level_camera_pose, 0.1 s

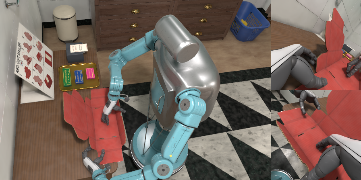R -13 1196 736, 41 91 -2, -79 35 -51, 96, tips 15 -12 123, 21 106 124, 5 102 125. L -104 1209 539, 22 33 92, 98 -6 -21, 56, tips 15 -11 124, 21 -82 125, 4 -82 125. Base. Camera 1234, 7 78 62, 100 -8 0
R497799434541591498421535449096t500500500i500500500m500500500 L474802385522533592598494479056t500500500i500500500m500500500 B500500500

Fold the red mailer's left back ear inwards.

R498801434544590500422538449096m498510500 Lt499500500
